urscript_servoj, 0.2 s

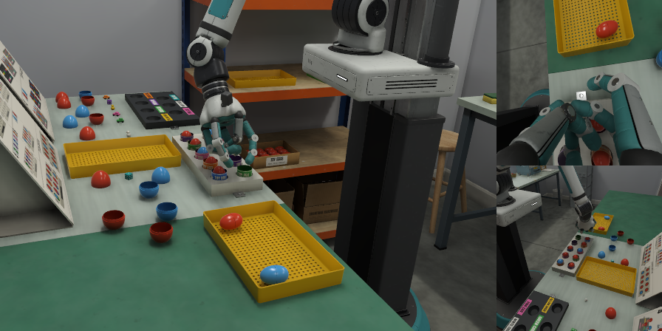R joints -12 37 118 57 43 22, 469 234 83, -14 55 -82, 47 -69 -55, 20, tips 0 29 98, 31 -10 147, 5 -12 114, -6 -11 115, -31 -10 147. Torso joints 714. Camera 815 1249 527, -32 -86 -39, -94 33 5
servoj([-0.2094, 0.6474, 2.0514, 0.9965, 0.7477, 0.3878])
rq_move(223)
set_thumb([0.000, 0.029, 0.098])
set_index([0.031, -0.010, 0.147])
set_middle([0.005, -0.012, 0.114])
set_ring([-0.006, -0.011, 0.115])
set_little([-0.031, -0.010, 0.147])
set_torso([0.714])

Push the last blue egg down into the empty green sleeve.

servoj([-0.3300, 0.6673, 1.9773, 0.9581, 0.7090, 0.4200])
rq_move(219)
set_thumb([0.000, 0.028, 0.100])
set_middle([-0.008, -0.013, 0.102])
set_ring([0.008, -0.013, 0.103])
